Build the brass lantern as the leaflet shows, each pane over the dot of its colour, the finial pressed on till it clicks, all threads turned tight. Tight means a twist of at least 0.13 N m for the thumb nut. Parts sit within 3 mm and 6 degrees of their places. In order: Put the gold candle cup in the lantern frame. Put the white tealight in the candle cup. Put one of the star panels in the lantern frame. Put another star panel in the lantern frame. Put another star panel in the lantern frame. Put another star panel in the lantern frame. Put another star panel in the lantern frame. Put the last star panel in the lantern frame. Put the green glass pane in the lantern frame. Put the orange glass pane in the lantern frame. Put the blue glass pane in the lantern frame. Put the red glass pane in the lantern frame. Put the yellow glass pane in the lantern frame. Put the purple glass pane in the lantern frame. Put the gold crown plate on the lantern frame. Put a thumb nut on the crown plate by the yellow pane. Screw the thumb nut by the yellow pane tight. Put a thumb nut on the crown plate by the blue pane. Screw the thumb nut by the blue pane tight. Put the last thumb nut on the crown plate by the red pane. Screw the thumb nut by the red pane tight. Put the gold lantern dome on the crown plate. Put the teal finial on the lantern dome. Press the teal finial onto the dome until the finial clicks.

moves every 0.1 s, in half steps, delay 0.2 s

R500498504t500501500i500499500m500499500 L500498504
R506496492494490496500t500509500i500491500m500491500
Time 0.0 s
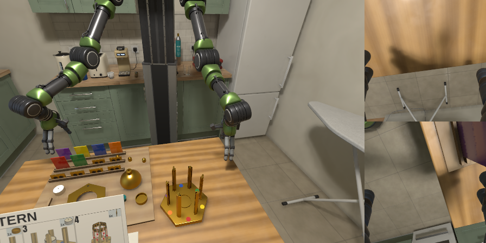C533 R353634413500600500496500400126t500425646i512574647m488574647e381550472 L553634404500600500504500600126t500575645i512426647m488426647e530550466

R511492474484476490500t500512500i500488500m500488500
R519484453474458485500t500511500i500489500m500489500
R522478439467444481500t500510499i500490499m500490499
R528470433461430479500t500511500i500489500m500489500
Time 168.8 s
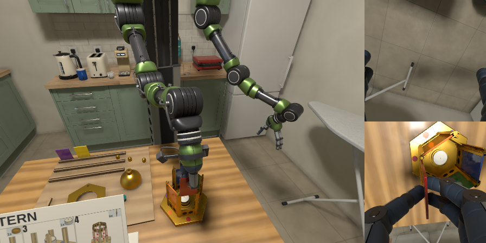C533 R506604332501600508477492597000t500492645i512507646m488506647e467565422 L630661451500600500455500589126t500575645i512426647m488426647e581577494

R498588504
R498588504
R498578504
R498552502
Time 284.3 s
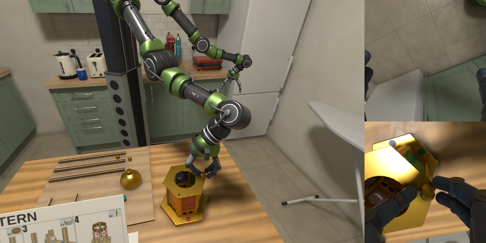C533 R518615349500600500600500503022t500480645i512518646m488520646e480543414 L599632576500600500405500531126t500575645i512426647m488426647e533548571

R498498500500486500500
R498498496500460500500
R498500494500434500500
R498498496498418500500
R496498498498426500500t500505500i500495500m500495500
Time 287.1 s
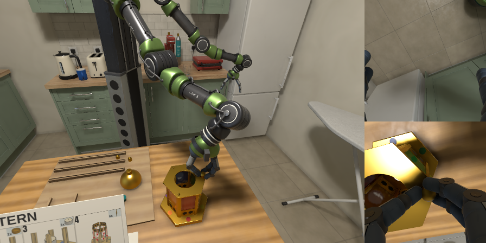C533 R518615349500600500600500503005t500489644i512506644m488515646e480543414 L599632576500600500405500531126t500575645i512426647m488426647e534548571

R500496504t500497500i500505501m500502500
Rt500496500i500507501m500503500
Rt500494501i500512502m500504500
Rt500494501i500513502
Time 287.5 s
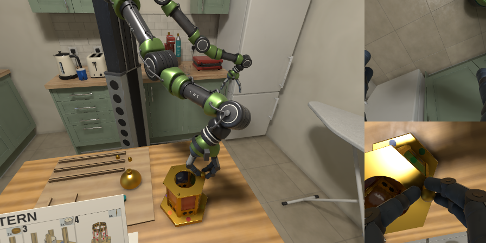C533 R518615349500600500600500503012t500485644i512510645m488518647e480543414 L599632576500600500405500531126t500575645i512426647m488426647e534548571

R496498504t500496501i500508501m500501500
Ri500503501
hold
hold
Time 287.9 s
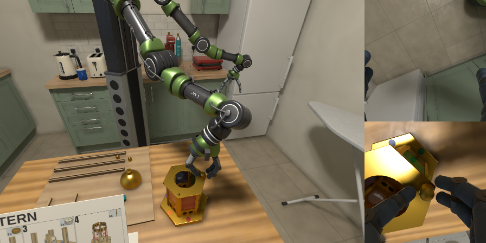C533 R518615349500600500600500503024t500480645i512521646m488520647e480543414 L599632575500600500405500531126t500575645i512426647m488426647e533548571

R496484502486500490500
R496468504471500481500
R486454512461500473500t500498500i500501500m500501500
R461452531457500471500
R429456550457500473500t500499500
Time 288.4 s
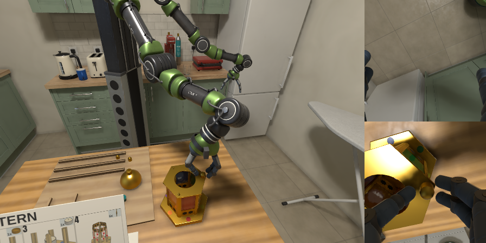C533 R519613349506600492600495503024t500479645i512520647m488520647e474552421 L599632575500600500405500531126t500575645i512426647m488426647e533548571

R398476569463502479500
R374496583476504487500
R362520590488506496500
R356534592498506504500
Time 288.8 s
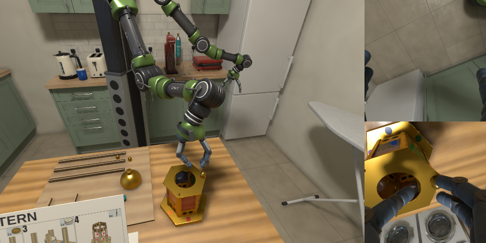C533 R508607356519594471598481505026t500478645i512521647m488521647e457567441 L599632576500600500405500531126t500575645i512426647m488426647e533548571

R356546592506508508500
R358552592510510510500
R360558592512514510500
R360562590514516512500
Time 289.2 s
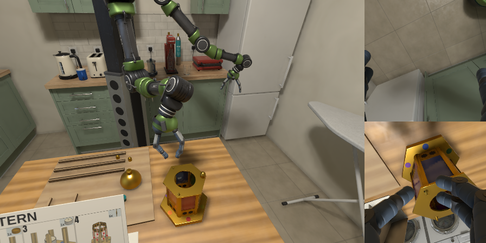C533 R489611368518593468598482503026t500478645i512521647m488521647e444572454 L599632576500600500405500531126t500575645i512426647m488426647e534548571

R362566590516520512500
R364568588518522512500
R366572586524526511500
R368578583528530509500
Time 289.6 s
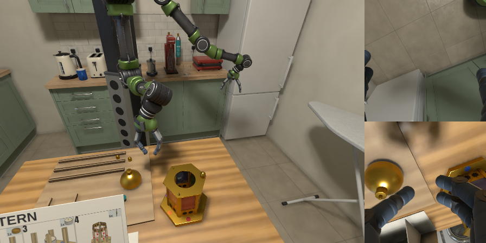C533 R464622384510596475599488492026t500478645i512521647m488521647e431573473 L599632576500600500405500531126t500575645i512426647m488426647e534548571

R384578571534530509500
R408576558536526507500
R439556536530518505500
R466534519
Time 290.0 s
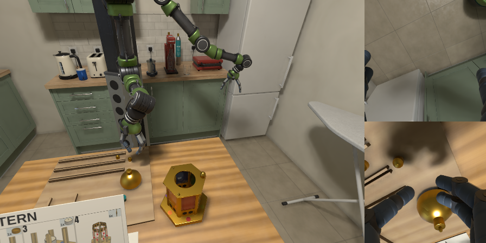C533 R446633396503599487597494478026t500478645i512521647m488521647e430573480 L599632576500600500405500531126t500575645i512426647m488426647e534548571

hold
hold
hold
hold
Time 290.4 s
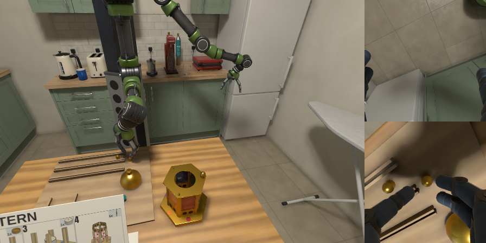C533 R438640400500600500595500470026t500478645i512521647m488521647e432573478 L599632575500600500405500531126t500575645i512426647m488426647e534548571

hold
hold
R500500498
R500502496
hold
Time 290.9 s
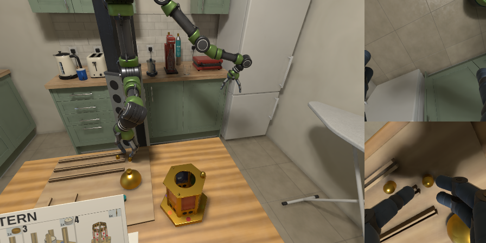C533 R438640401500600500595500470026t500478645i512521647m488521647e432573478 L599632576500600500405500531126t500575645i512426647m488426647e534548571

hold
hold
R498514500
R498528500
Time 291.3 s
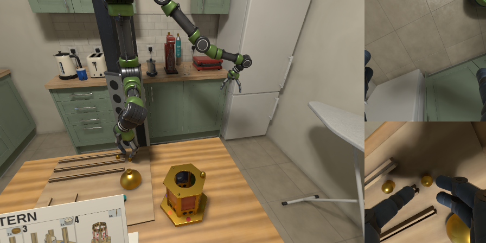C533 R438641400500600500595500470026t500478645i512521647m488521647e432573477 L599632576500600500405500531126t500575645i512426647m488426647e534548571

R498536500
R498536498500502500500
R498534498
R498530500
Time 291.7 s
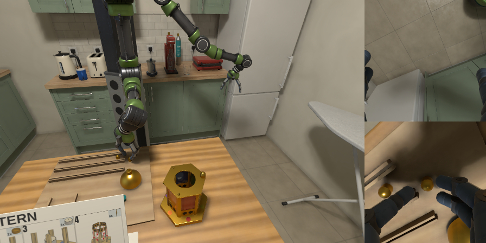C533 R438645400500600500595500470026t500478645i512521647m488521647e432573476 L599632576500600500405500531126t500575645i512426647m488426647e534548571

R498522500
hold
hold
Rt500504500i500496500m500496500
